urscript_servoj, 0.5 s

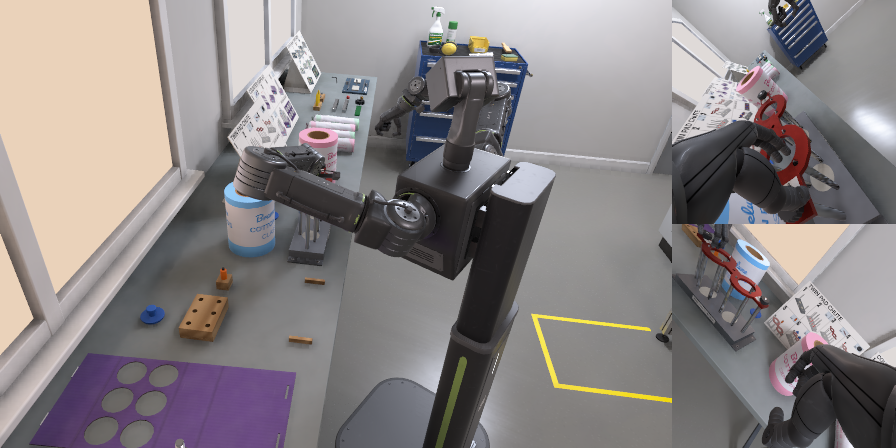R joints -30 109 19 78 139 -57 -56, 502 -482 1046, 0 0 -100, 77 64 0, 20, tips 14 16 91, 14 61 91, 5 36 62, -9 33 56, -18 33 50. L joints 110 30 -114 113 78 -38 37, 470 -15 997, 0 0 -100, -57 82 0, 41, tips 18 -15 104, 20 -68 105, 5 -69 105, -8 -34 55, -18 -33 50. Torso joints 720. Base. Camera -307 982 1735, 48 -69 -55, -80 -60 5
servoj([-0.5226, 1.9002, 0.3240, 1.3697, 2.4300, -0.9971, -0.9851]) # right
rq_move(192) # right
set_thumb([0.014, 0.016, 0.091]) # right
set_index([0.014, 0.061, 0.091]) # right
set_middle([0.005, 0.036, 0.062]) # right
set_ring([-0.009, 0.033, 0.056]) # right
set_little([-0.018, 0.033, 0.050]) # right
servoj([1.9221, 0.5213, -1.9930, 1.9796, 1.3679, -0.6612, 0.6447]) # left
rq_move(124) # left
set_thumb([0.018, -0.015, 0.104]) # left
set_index([0.020, -0.068, 0.105]) # left
set_middle([0.005, -0.069, 0.105]) # left
set_ring([-0.008, -0.034, 0.055]) # left
set_little([-0.018, -0.033, 0.050]) # left
set_torso([0.720])
set_base([0.000, 0.000, 0.0000])

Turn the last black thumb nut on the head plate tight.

servoj([-0.5274, 1.9004, 0.3262, 1.3651, 2.4333, -0.9979, -0.9895]) # right
rq_move(190) # right
set_thumb([0.013, 0.016, 0.090]) # right
set_index([0.013, 0.061, 0.091]) # right
set_ring([-0.009, 0.034, 0.055]) # right
servoj([1.9055, 0.5303, -1.9898, 1.9146, 1.4400, -0.6542, 0.5314]) # left
rq_move(95) # left
set_thumb([0.006, -0.006, 0.104]) # left
set_middle([0.006, -0.069, 0.105]) # left
set_ring([-0.008, -0.034, 0.054]) # left
set_little([-0.018, -0.033, 0.049]) # left
set_base([0.000, 0.000, 0.0004])
